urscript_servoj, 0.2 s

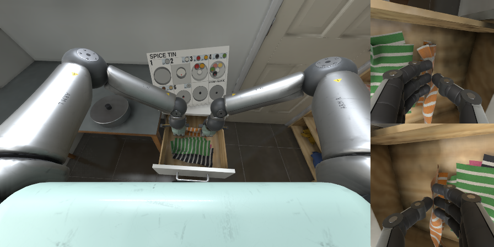R joints 90 27 -125 114 -54 -35 -7, 492 -127 714, 37 0 -93, -93 3 -37, 0, tips 0 -8 144, 23 9 147, 0 9 146, -23 9 147. L joints 92 9 -125 104 -57 -27 1, 498 34 711, 35 1 -93, 93 -4 35, 0, tips 0 8 144, 23 -9 146, 0 -8 145, -23 -10 146. Torso joints 661. Base. Head 0 58. Camera 124 -1 1373, 53 0 -85, 0 -100 0
servoj([1.5784, 0.4653, -2.1765, 1.9822, -0.9500, -0.6040, -0.1135]) # right
rq_move(255) # right
set_thumb([0.000, -0.008, 0.144]) # right
set_index([0.023, 0.009, 0.147]) # right
set_middle([0.000, 0.009, 0.146]) # right
set_ring([-0.023, 0.009, 0.147]) # right
servoj([1.6004, 0.1507, -2.1802, 1.8140, -1.0024, -0.4741, 0.0197]) # left
rq_move(255) # left
set_thumb([0.000, 0.008, 0.144]) # left
set_index([0.023, -0.009, 0.146]) # left
set_middle([0.000, -0.008, 0.145]) # left
set_ring([-0.023, -0.010, 0.146]) # left
set_torso([0.661])
set_base([0.000, 0.000, 0.0000])
set_head([0.0002, 1.0120])

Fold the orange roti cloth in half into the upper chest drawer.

servoj([1.5642, 0.4655, -2.1811, 1.9830, -0.9439, -0.6099, -0.1148]) # right
set_thumb([0.000, -0.006, 0.143]) # right
set_middle([0.000, 0.003, 0.143]) # right
servoj([1.5872, 0.1500, -2.1846, 1.8141, -0.9991, -0.4773, 0.0212]) # left
set_thumb([0.000, 0.006, 0.143]) # left
set_middle([0.000, -0.003, 0.143]) # left
set_ring([-0.023, -0.009, 0.146]) # left
set_head([0.0020, 1.0116])
